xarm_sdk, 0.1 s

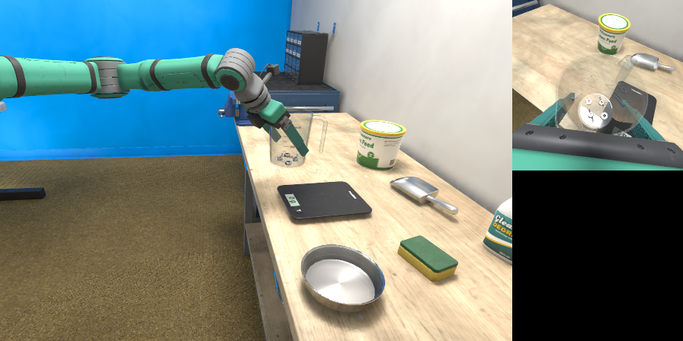R 753 265 137, 58 28 -76, 43 -90 0, 110. Camera 532 -535 454, 14 89 -44, 99 -14 3
arm.set_servo_cartesian([753.0, 265.2, 137.4, -179.8, -40.2, 25.5])
arm.set_gripper_position(727)

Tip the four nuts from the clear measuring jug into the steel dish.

arm.set_servo_cartesian([746.7, 210.0, 138.5, -181.7, -38.2, 25.7])
arm.set_gripper_position(662)
